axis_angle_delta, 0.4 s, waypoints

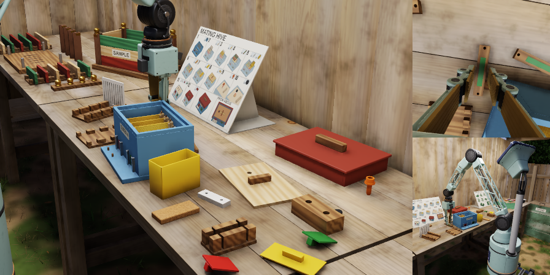R 617 -267 45, 0 0 -100, -56 -83 0, 31. Base. Camera -807 -1092 634, 84 39 -37, 42 -91 0

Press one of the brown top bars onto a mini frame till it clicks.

position: 0.0 0.0 -1.4; rotation: -0.44 -0.89 -0.13 0.2
base: 0.0 0.0 0.0
